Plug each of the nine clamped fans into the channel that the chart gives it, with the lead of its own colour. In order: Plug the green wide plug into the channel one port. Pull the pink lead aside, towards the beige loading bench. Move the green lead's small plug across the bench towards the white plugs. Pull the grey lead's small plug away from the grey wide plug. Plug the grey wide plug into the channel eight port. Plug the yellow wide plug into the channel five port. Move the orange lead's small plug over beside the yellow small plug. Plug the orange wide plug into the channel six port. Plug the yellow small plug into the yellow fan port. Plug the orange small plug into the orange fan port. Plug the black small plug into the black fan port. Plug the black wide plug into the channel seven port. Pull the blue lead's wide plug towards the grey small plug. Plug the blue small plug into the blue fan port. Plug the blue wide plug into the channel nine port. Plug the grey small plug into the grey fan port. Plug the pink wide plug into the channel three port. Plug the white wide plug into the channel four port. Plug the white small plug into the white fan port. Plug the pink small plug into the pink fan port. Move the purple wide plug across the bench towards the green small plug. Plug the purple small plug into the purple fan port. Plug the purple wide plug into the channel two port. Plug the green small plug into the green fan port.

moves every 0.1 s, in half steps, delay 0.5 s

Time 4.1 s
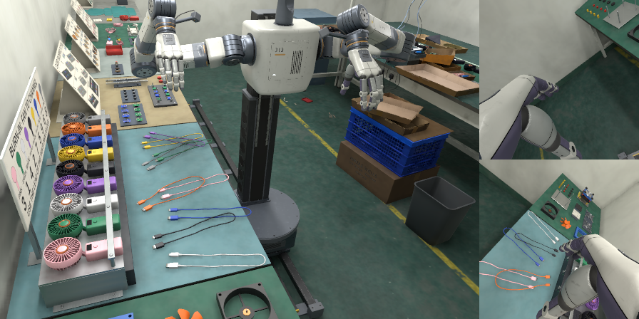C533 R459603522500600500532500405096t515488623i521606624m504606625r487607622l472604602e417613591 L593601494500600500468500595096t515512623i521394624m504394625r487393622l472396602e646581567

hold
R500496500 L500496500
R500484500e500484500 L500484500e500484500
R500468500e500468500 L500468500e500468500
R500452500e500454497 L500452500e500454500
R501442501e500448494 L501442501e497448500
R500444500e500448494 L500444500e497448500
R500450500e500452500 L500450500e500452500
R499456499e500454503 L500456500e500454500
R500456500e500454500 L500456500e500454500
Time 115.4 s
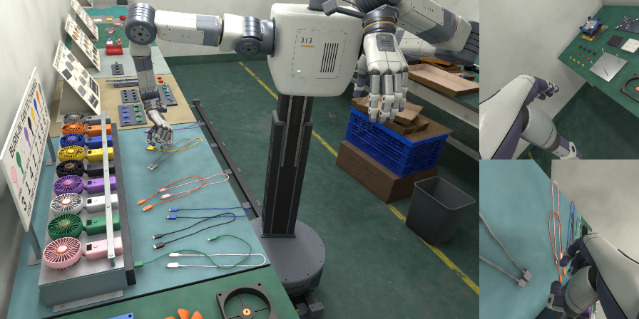C533 R434680540472577442590500456014t517526607i517567607m506543574r490540566l479539559e431568543 L573574421500600500496500600096t515512623i521394624m504394625r487393622l472396602e644554476

R499502502503500499500t500505500i500496501
R497512507511496494500
R494524513522494490500i500495500
R493534516530492487500t500502500i500496500
R495536517534492487500
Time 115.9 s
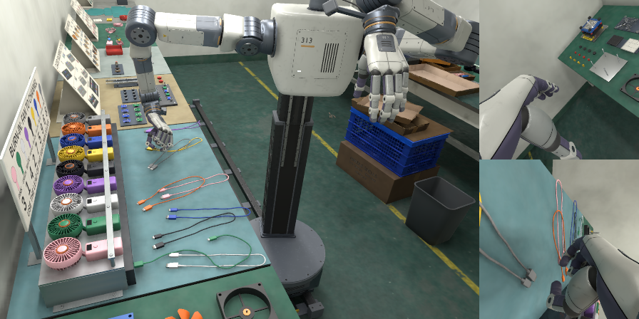C533 R434681540471577442590500456014t517526607i517567607m506543574r490540566l479539559e431569544 L573574421500600500496500600096t515512623i521394624m504394625r487393622l472396602e644554476

R493532516534490487500t500502500
R494530515534492487500t500499499i500498499
R493534516530492487500t501503498i501495498m500500498r500500498l500500499
R493540516524494489500t500500499i500498499m499500500r500499500l501500500
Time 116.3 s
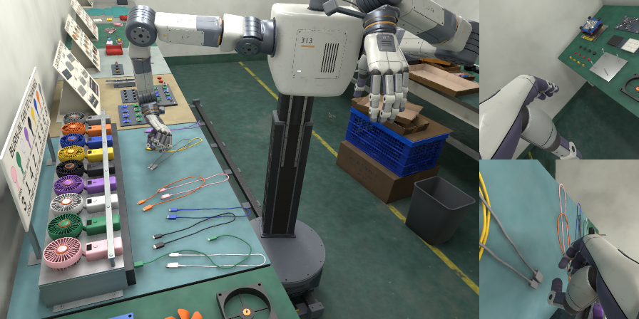C533 R434684542476583449591500458007t517531607i518563608m507543574r490540566l479539559e431569544 L573574421500600500496500600096t515512623i521394624m504394625r487393622l472396602e644554476

R494542513t500501500i500501500m500500501r500500501l500500501
R497538507t500500501l500500501
R499524502502500501500
R500510500i500501500
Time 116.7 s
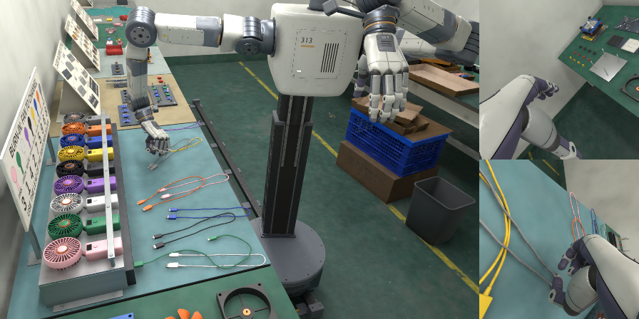C533 R433691546487594468593500463004t517532606i518560608m507543574r490540566l479539559e431570544 L573574421500600500496500600096t515512623i521394624m504394625r487393622l472396602e644554476

hold
Ri499501502
hold
Rt500505501i500497502
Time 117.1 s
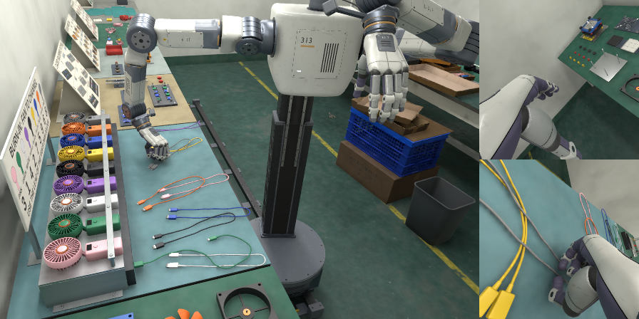C533 R432699548491596475594499465003t517533606i518560607m507543574r490540566l479539560e430575547 L573574421500600500496500600096t515512623i521394624m504394625r487393622l472396602e644554476

hold
Ri500496501
Ri500496501
Ri500496501
